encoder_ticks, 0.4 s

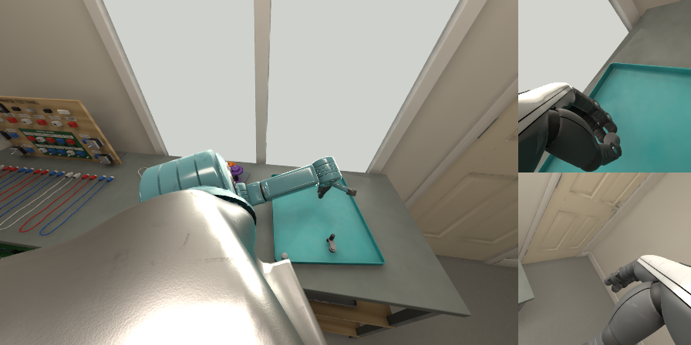R joints 120 26 -61 98 80 -114 66, 459 -111 506, 0 0 -100, 100 0 0, 96, tips 15 -12 123, 21 106 124, 4 106 125. L joints 15 35 -3 108 7 -91 54, 474 433 58, 0 0 -100, -68 -73 0, 11, tips 15 -35 124, 24 -61 125, 6 -60 125. Torso joints 314. Base. Head 71 42. Camera 93 79 577, 24 71 -66, 95 -32 0
3416,2344,1351,3159,2959,755,2803,96,15,-12,123,21,106,124,4,106,125,2222,2450,2015,3279,2127,1014,2668,11,15,-35,124,24,-61,125,6,-60,125,314,0,0,2048,2858,2522

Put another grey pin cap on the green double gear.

3414,2345,1350,3161,2957,756,2804,96,15,-12,123,21,106,124,4,106,125,1941,2536,2284,3414,2272,1069,2618,0,16,-48,120,23,-54,123,6,-53,122,315,0,0,2048,2858,2522
